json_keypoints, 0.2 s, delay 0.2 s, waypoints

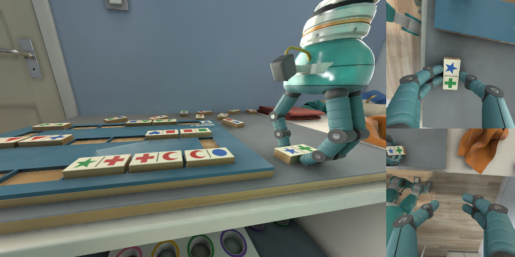R 335 -388 217, -1 0 -100, 37 -93 0, 44, tips 0 -31 146, 12 30 146, -12 30 147. L 389 -144 33, 1 1 -100, 93 37 2, 29, tips 0 24 145, 12 -22 147, -12 -22 147. Base. Head 6 17. Camera 180 9 126, 95 10 -30, 10 -99 0
{"right": {"points": [336.1, -388.1, 337.0, 323.1, -358.6, 217.1, 346.5, -418.1, 216.9], "thumb": [0.0, -31.1, 145.5], "index": [11.5, 29.9, 146.4], "middle": [-11.5, 30.1, 146.9]}, "left": {"points": [387.4, -144.7, 153.3, 411.7, -134.7, 33.7, 366.1, -152.8, 33.0], "thumb": [0.0, 24.0, 145.3], "index": [11.5, -21.8, 146.9], "middle": [-11.5, -22.4, 146.7]}, "base": [0.0, 0.0, 0.000], "head": [0.100, 0.301]}

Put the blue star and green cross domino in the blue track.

{"right": {"points": [336.6, -387.4, 336.9, 323.0, -357.9, 217.0, 347.0, -417.5, 216.8], "thumb": [0.0, -31.1, 145.6], "index": [11.5, 30.4, 146.3], "middle": [-11.5, 30.2, 146.8]}, "left": {"points": [387.3, -143.6, 164.6, 403.9, -136.7, 44.9, 373.8, -148.7, 44.4], "thumb": [0.0, 19.6, 144.2], "index": [11.5, -16.8, 145.8], "middle": [-11.5, -17.9, 145.5]}, "base": [-0.6, -0.3, 0.000], "head": [0.098, 0.301]}
